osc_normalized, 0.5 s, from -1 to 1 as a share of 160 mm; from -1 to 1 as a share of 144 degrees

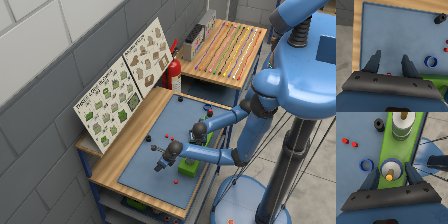R 385 98 111, 13 -32 -94, -92 -39 0, 70. L 513 329 127, 42 -4 -91, -8 -100 0, 58. Base. Camera 41 1214 1557, 30 -63 -71, -91 -41 -2

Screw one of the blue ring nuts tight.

[0.003, -0.004, -0.010, 0.055, 0.042, 0.207, -0.48, 0.000, 0.000, 0.000, 0.000, 0.000, 0.000, -0.24, 0.000, 0.000, 0.000]
